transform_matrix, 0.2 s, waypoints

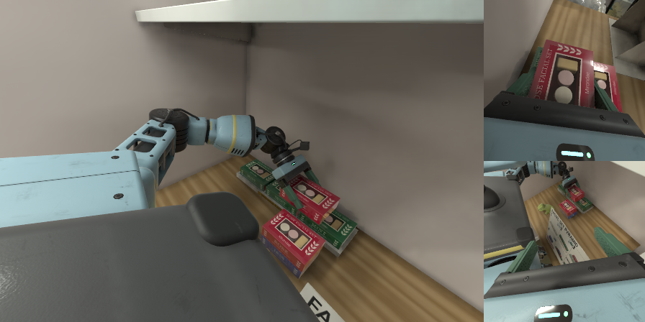R 247 -234 490, 22 78 -58, 96 -26 1, 110. L 510 310 132, 13 -81 -57, -99 -17 1, 96. Base. Head 59 37. Camera 133 75 559, 41 69 -60, 86 -51 0
right matrix: 0.146 0.964 0.221 0.247 0.561 -0.265 0.784 -0.234 0.815 0.010 -0.580 0.490; gripper: 0.110
left matrix: 0.104 -0.986 0.130 0.510 -0.560 -0.166 -0.812 0.310 0.822 0.012 -0.570 0.132; gripper: 0.096
base: 0.000 0.000 0.000
head: 1.037 0.640

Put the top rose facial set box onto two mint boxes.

right matrix: 0.146 0.964 0.221 0.246 0.561 -0.264 0.785 -0.234 0.815 0.009 -0.579 0.490
left matrix: 0.104 -0.986 0.130 0.542 -0.560 -0.166 -0.812 0.325 0.822 0.012 -0.570 0.127; gripper: 0.084
